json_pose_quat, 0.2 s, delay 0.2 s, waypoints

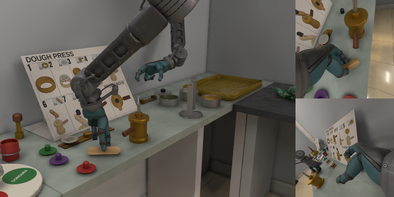R 150 -136 914, 43 80 -43, 88 -48 -1, 80, tips 15 -1 124, 23 94 125, 7 95 125, -10 40 66. L 403 231 784, -3 43 -90, 25 88 41, 19, tips 15 -31 123, 23 -64 124, 6 -66 124, -10 -43 56. Base. Camera 530 1165 1215, -27 -92 -28, -96 28 1
{"right": {"position": [0.150, -0.136, 0.914], "rotation": [0.277, -0.728, -0.429, -0.457], "gripper": 0.080, "thumb": [0.015, -0.001, 0.124], "index": [0.023, 0.094, 0.125], "middle": [0.007, 0.095, 0.125], "ring": [-0.010, 0.040, 0.066]}, "left": {"position": [0.403, 0.231, 0.784], "rotation": [0.044, -0.120, -0.968, -0.215], "gripper": 0.019, "thumb": [0.015, -0.031, 0.123], "index": [0.023, -0.064, 0.124], "middle": [0.006, -0.066, 0.124], "ring": [-0.010, -0.043, 0.056]}, "base": [0.000, 0.000, 0.000]}

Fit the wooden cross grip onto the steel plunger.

{"right": {"rotation": [0.280, -0.725, -0.436, -0.454], "index": [0.024, 0.095, 0.125]}, "left": {"position": [0.401, 0.219, 0.787], "rotation": [0.045, -0.120, -0.968, -0.216], "gripper": 0.022, "thumb": [0.015, -0.028, 0.124], "index": [0.023, -0.066, 0.125], "ring": [-0.010, -0.041, 0.065]}, "base": [0.000, 0.000, 0.001]}
